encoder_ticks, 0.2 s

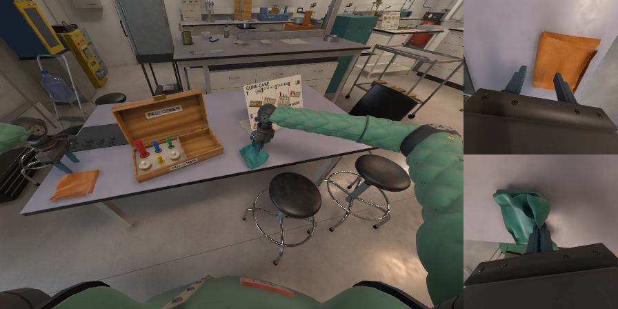R joints 76 43 -89 107 80 -83 34, 728 -144 53, -3 5 -100, 49 -87 -6, 3. L joints 104 90 -117 101 87 -76 -68, 595 735 75, 0 0 -100, -98 -21 0, 55. Torso joints 614. Base. Head 0 46. Camera 141 4 624, 69 0 -72, 0 -100 0
2916,2543,1038,3267,2963,1104,2437,3,3227,3077,718,3192,3042,1179,1278,55,614,0,0,2048,2047,2568

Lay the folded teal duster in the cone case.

2918,2542,1039,3267,2965,1102,2439,1,3227,3077,718,3192,3042,1179,1278,55,615,0,0,2048,2047,2568
